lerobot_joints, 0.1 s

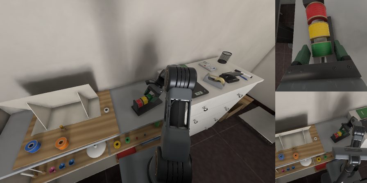R joints 25 39 91 30 80 36, 485 -94 83, -18 62 -76, 96 28 0, 71. Torso joints 488. Base. Camera 18 142 658, 67 -21 -71, -30 -95 0
{"j1.pos": 24.6, "j2.pos": 38.5, "j3.pos": 91.3, "j4.pos": 29.6, "j5.pos": 80.5, "j6.pos": 36.4, "grip.pos": 75, "t1.pos": 487.9, "forward.pos": 0.0, "left.pos": 0.0, "turn_left.pos": 0.0}

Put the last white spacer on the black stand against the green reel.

{"j1.pos": 24.7, "j2.pos": 38.3, "j3.pos": 91.1, "j4.pos": 29.6, "j5.pos": 80.8, "j6.pos": 36.5, "grip.pos": 75, "t1.pos": 487.9, "forward.pos": 0.0, "left.pos": 0.0, "turn_left.pos": 0.0}
